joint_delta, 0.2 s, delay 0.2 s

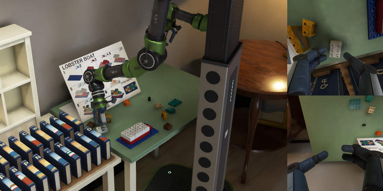R joints 4 -28 127 -41 -103 -88, 261 -305 995, 0 0 -100, 26 97 0, 30, tips 0 -24 130, 12 23 131, -12 23 131. L joints -2 1 66 -24 -98 -36, 368 255 783, 0 0 -100, -75 66 0, 41, tips 0 30 146, 12 -28 146, -12 -28 146. Torso joints 811. Base. Camera -534 1718 1967, 36 -78 -51, -91 -42 1

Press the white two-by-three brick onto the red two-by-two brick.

R500500500500500500501t500500500i500500500m500500500 L500520438501540519501t500500500i500500500m500500500 B500500500
